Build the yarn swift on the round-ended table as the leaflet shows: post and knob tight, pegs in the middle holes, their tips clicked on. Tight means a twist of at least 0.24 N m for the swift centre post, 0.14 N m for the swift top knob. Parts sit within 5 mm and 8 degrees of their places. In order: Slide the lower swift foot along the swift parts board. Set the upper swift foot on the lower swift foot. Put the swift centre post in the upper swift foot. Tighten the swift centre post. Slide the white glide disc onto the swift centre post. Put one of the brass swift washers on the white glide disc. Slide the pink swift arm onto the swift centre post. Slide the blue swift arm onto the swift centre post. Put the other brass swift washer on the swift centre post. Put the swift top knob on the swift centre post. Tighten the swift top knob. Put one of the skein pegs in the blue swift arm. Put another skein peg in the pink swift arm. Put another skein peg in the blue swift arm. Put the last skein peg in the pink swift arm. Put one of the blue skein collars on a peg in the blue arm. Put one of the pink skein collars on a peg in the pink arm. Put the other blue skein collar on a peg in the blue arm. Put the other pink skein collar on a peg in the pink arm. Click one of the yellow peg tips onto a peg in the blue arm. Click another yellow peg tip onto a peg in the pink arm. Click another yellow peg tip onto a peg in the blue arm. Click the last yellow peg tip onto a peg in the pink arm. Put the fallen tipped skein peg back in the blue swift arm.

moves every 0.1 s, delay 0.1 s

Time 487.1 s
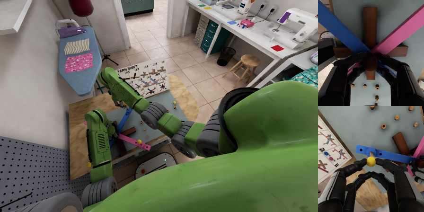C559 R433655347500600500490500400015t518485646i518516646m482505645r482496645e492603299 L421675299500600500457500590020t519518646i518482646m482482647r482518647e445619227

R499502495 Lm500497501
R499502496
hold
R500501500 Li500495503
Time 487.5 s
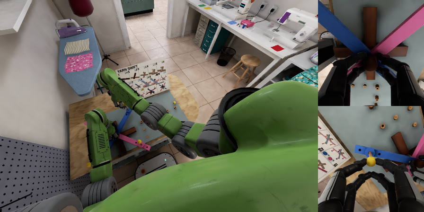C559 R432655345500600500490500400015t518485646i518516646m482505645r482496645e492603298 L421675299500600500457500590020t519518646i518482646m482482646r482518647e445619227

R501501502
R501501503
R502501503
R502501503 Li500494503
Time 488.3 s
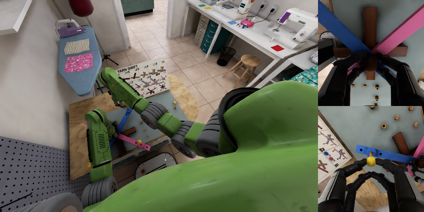C559 R433655347500600500490500400015t518485646i518516646m482505645r482496645e492602299 L421675299500600500457500590020t519518646i518482646m482482646r482518647e445619227

R500506500 Li500493503
R501507500
R501507500
R501508499t500525487i500464479
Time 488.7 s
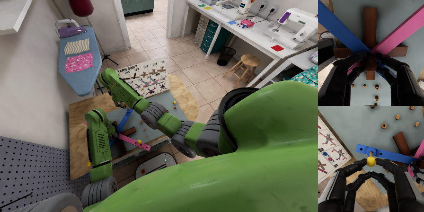C559 R433657347500600500490500400015t518485646i518516646m482505645r482496645e492603299 L421675300499600500457500590020t519518646i518482646m482481647r482518647e445619227

R500508499
R500508499 Li500492504
R501508500
R501508499 Li500491504m500498500
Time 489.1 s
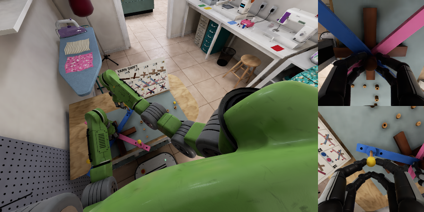C559 R433659347500600500490500400015t518485646i518516645m482505645r482496645e491604299 L421675300499600500457500590019t519518646i518483646m482481647r482518647e445619227

R501508499
Li500490504
hold
Li500489505
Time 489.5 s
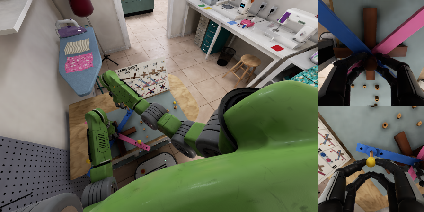C559 R433659347501600500490500400014t518485646i518515645m482505645r482496645e491604299 L421675300499600500457500590019t519518646i518483646m482481647r482518647e445619227

hold
Li500488505m500499500
hold
R500507499
R501508499 Li500487505m500501500
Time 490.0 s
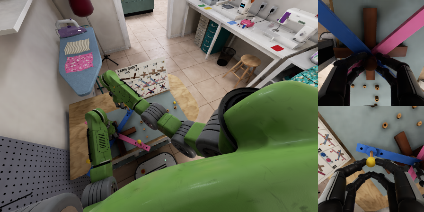C559 R433659347501600500490500400014t518485646i518515645m482505645r482496645e491604299 L421675300499600500457500590019t519518646i518483646m482480647r482518647e445619227

R501508499
R501508499i500465481 Li500486505
hold
hold
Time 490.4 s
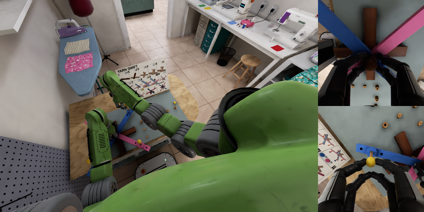C559 R433660347501600500490500400014t518485646i518515644m482505645r482496645e491605299 L421675300499600500457500590019t519518646i518483646m482481647r482518647e445619227

R501500499500501500500 L501504497t500502500i500483505m500499499r500502500
R502495499500503500500 L501500497
R507490497500505500500 L501499497i500482505m500498500
R513487494500507501500
R523491489500508501500
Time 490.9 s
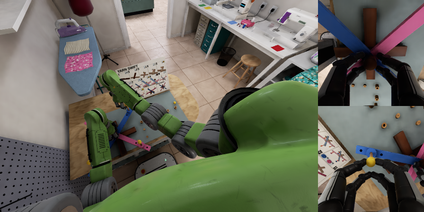C559 R435657346501600500485500401015t518485646i518516645m482505645r482496645e495605296 L422674299499600499457500590031t519520646i518473650m482480646r482520647e446619225

R531497485500509500500 Li500495500
R535500481499511499500 Li500499499
R536500477499512499500 Li500503498
R534500473499512500500 Li500506498
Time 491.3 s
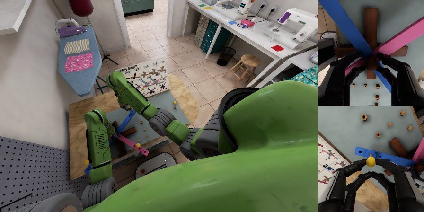C559 R447656340500600500471500404015t518485646i518516645m482505645r482496645e506610289 L422674298500600500457500590036t519520646i518468650m482479647r482520647e445619226

R532500470500511500500 Li500509497
R529500467500512499500 Li500508498
R525500464499512499500
R521500462499512499500 Li500503499
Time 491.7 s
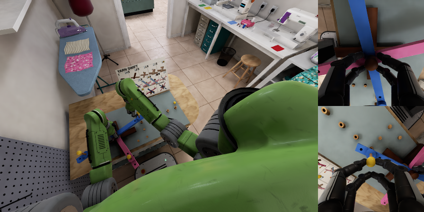C559 R460655327500600501455501410015t518485646i518516645m482505645r482496645e518615277 L421674299500600500457500590027t519520646i518477647m482479647r482520647e445619226

R518501460499511499500
R515501459499512499500 Li500501500
R511501458499512499500
R507501456499512499500
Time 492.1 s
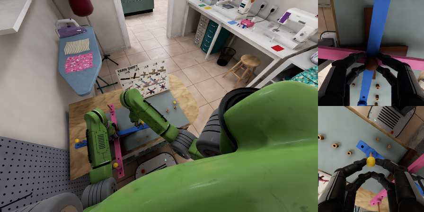C559 R467656311500600501441501419015t518485646i518516645m482505645r482496645e528618268 L421674299500600500457500590025t519520646i518479647m482479647r482520647e445619226

R503500457499511500500
R500500461499510500500
R497500465499509500500
R496501471499508500500
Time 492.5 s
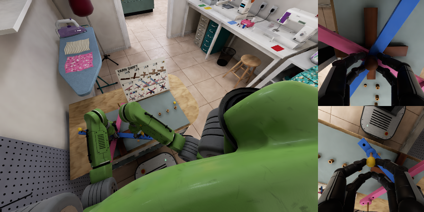C559 R468656295500600501429501429015t518485646i518516645m482505645r482496645e533619264 L421674299500600500457500590025t519520646i518479647m482479647r482520647e445619226

R495501477499507500500
R496500484499505500500
R497499489
R499500494499501500500
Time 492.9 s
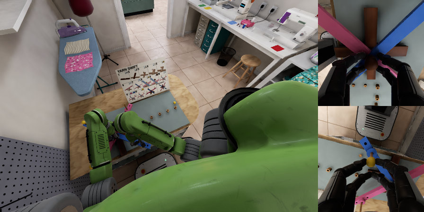C559 R466656286500600500423501436015t518485646i518516645m482505645r482496645e534620263 L421674299500600500457500590025t519520646i518479647m482479647r482520647e445619226

hold
R502500501
R502499503
R502499504
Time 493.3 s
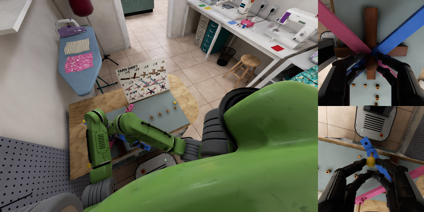C559 R466656286500600500423500436015t518485646i518516645m482505645r482496645e534620263 L421674299500600500457500590025t519520646i518479647m482479647r482520647e445619226

R502500503
R502500502
hold
hold
